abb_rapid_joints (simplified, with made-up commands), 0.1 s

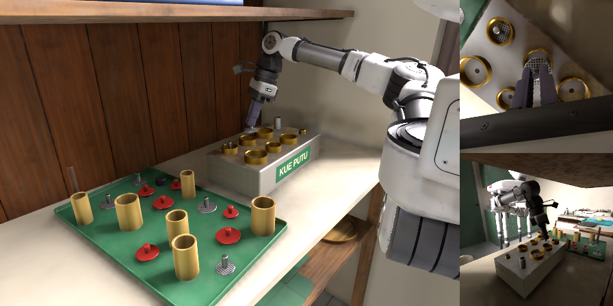R joints 65 103 -82 75 116 -90 129, 800 -196 161, 13 29 -95, 91 -42 0, 11. Torso joints 528. Base. Camera 154 345 420, 75 -53 -40, -59 -81 -3
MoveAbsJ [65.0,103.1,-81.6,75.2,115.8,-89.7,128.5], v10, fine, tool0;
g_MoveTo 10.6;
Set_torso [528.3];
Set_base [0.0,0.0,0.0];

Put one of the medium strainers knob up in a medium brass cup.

MoveAbsJ [64.5,102.2,-82.1,75.9,115.0,-88.7,129.3], v100, fine, tool0;
g_MoveTo 0.0;
